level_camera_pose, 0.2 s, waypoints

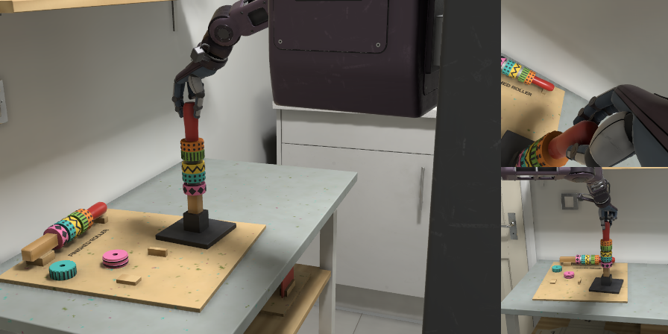R -130 259 1261, 0 100 0, -77 0 63, 22, tips 13 23 104, 21 56 105, 5 58 105, -8 34 51, -17 34 47. Base. Camera 541, -1 29 96, 100 2 0
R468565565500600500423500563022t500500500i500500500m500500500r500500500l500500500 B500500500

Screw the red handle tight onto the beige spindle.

R468565565500600500423500564007t509549465i494471486m499471484r500500499l500500498
